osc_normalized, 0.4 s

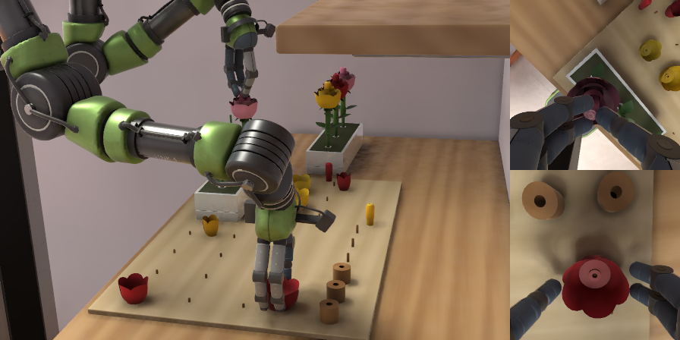R 569 -274 40, 0 0 -100, -2 -100 0, 66, tips 0 -42 146, 12 41 146, -12 41 146. L 379 238 220, 0 0 -100, 69 -73 0, 1, tips 0 9 145, 12 -10 146, -12 -9 147. Base. Camera 797 -1203 546, -25 91 -32, 97 25 -4

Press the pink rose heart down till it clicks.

[0.003, 0.002, -0.001, 0.000, 0.000, 0.000, -0.05, 0.000, 0.000, 0.000, 0.000, 0.000, 0.000, 0.000, 0.000, 0.000, 0.034, -0.012, 0.035, 0.000, 0.000, 0.000, 0.99, 0.000, 0.024, 0.003, 0.000, 0.014, -0.003, 0.000, 0.006, -0.009, 0.000, 0.000, 0.000]
